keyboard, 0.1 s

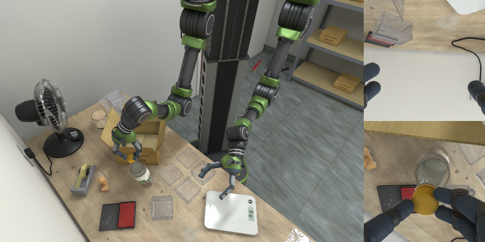R -217 781 547, 4 99 -12, 99 -2 16, 22, tips 0 -20 144, 12 19 146, -12 19 146. L 116 851 454, -70 47 -54, 61 0 -79, 100, tips 0 59 145, 12 -58 147, -12 -58 147. Camera 1867, 0 72 69, 100 1 0

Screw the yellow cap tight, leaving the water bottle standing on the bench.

R> x15 L> a1
